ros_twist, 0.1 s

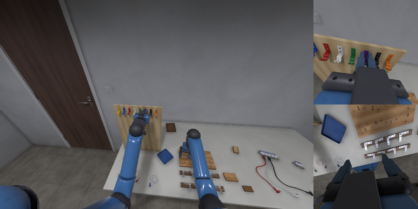R 589 -124 222, 0 0 -100, 0 -100 0, 94. L 702 206 491, 97 9 -21, 9 -100 -1, 11. Base. Camera 118 16 943, 83 15 -54, 18 -98 0

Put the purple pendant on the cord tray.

right_twist: {linear: {x: 0.000, y: 0.000, z: 0.000}, angular: {x: 0.00, y: 0.00, z: 0.00}}
right_gripper: {position: 0.094}
left_twist: {linear: {x: 0.001, y: -0.001, z: 0.019}, angular: {x: 0.00, y: 0.00, z: 0.00}}
left_gripper: {position: 0.000}
cmd_vel: {linear: {x: 0.000, y: 0.000}, angular: {z: 0.00}}
